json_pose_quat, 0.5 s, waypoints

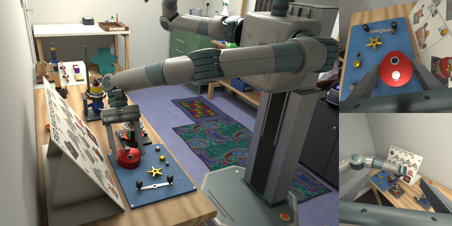R 458 -267 497, 62 66 -42, 65 -73 -20, 128. L 728 126 28, 1 66 -75, 100 -2 -1, 80. Base. Camera 952 870 575, -40 -80 -45, -91 42 5
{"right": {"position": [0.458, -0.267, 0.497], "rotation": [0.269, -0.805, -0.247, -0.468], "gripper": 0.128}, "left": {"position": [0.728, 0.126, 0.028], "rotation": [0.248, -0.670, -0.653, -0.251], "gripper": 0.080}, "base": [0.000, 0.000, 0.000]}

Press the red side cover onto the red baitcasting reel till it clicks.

{"right": {"rotation": [0.268, -0.805, -0.247, -0.468]}, "left": {"position": [0.726, 0.121, 0.066], "rotation": [0.232, -0.701, -0.621, -0.263], "gripper": 0.070}}
